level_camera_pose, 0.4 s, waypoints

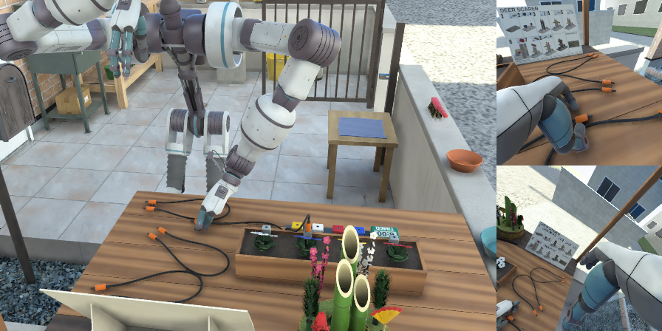R -310 360 1192, 0 100 -1, -19 -1 -98, 119, tips 21 -14 152, 30 130 154, 6 130 155. L -174 922 1228, -44 89 9, 19 0 98, 19, tips 24 -30 134, 26 -85 135, 9 -54 93. Camera 926, -1 50 87, 100 2 0
R423590548500600499481499402119t500500500i500500500m500500500 L457730557456589509519500598019t500500500i500500500m500500500

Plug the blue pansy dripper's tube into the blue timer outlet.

R423590548500600500481500402119 L457732557455589507515500599020t499501500i499500500m500500499
